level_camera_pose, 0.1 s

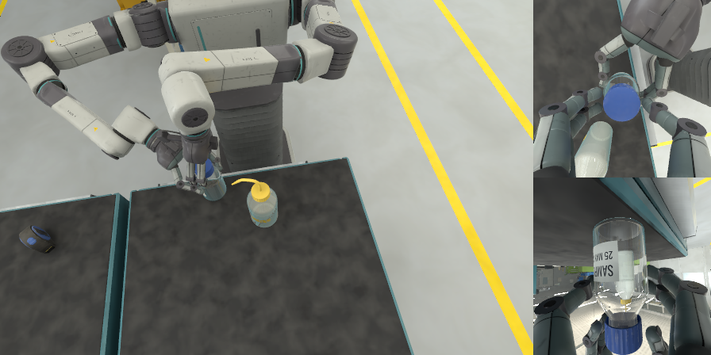R -189 675 351, 77 43 -47, 52 0 85, 61, tips 0 -40 145, 12 37 146, -12 37 147. L -185 608 349, -13 99 2, 14 0 99, 55, tips 0 37 145, 12 -36 147, -12 -35 146. Camera 747, -4 89 46, 100 5 0
R453669338577543453552500585061t500500500i500500500m500500500 L454652337487599502514500599055t500500500i500500500m500500500

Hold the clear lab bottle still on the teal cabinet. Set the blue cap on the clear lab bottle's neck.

R453669338577542453552500585046t500532492i500472493m500473494 L453652337491599496466501594055
